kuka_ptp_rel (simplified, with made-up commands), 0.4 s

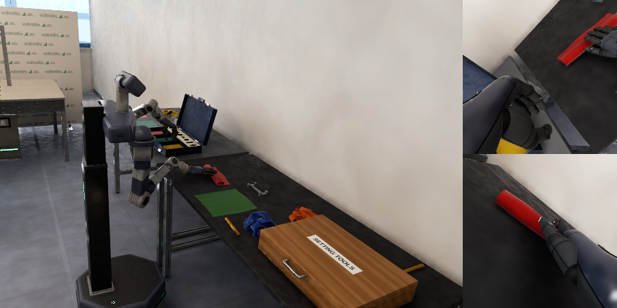R joints -80 16 40 94 -54 -59 47, 498 34 825, 43 -3 -90, 90 -5 43, 30, tips 56 104 74, 27 144 95, 4 154 102, -18 145 97, -39 121 88. L joints 85 80 -58 131 81 -90 33, 367 272 1033, 0 0 -100, -99 14 0, 25, tips 15 -27 124, 21 -66 125, 4 -67 125, -13 -67 121, -28 -69 109. Torso joints 534. Base. Camera -304 -1887 1799, 43 83 -35, 90 -43 8

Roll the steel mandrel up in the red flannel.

R: PTP_REL {A1 0.01, A2 -0.19, A3 -0.01, A4 -0.25, A5 -0.06, A6 0.22, A7 0.37}
R: GRIP(29.5)
R: SET_index({index_x 0.1, index_y -0.2, index_z 1.3})
L: GRIP(24.9)
